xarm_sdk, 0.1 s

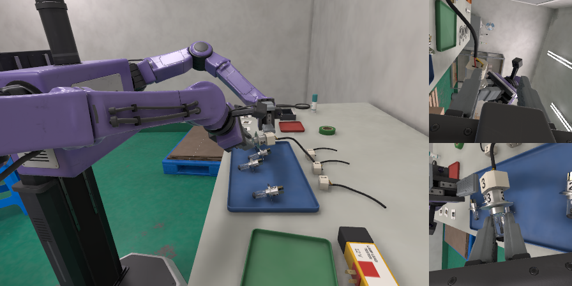R 512 2 141, 33 69 -64, 28 -72 -63, 15. L 568 77 175, 12 -99 11, -4 11 99, 52. Camera 571 -573 382, -22 90 -38, 97 21 -7
right.set_servo_cartesian([511.9, 1.9, 141.0, -135.4, -25.5, -1.9])
right.set_gripper_position(138)
left.set_servo_cartesian([568.3, 77.5, 174.9, 83.6, -1.4, 7.2])
left.set_gripper_position(473)

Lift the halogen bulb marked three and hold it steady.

right.set_servo_cartesian([515.6, -2.6, 152.9, -128.1, -24.5, -5.0])
right.set_gripper_position(2)
left.set_servo_cartesian([574.5, 69.1, 159.2, 85.8, -5.9, 4.0])
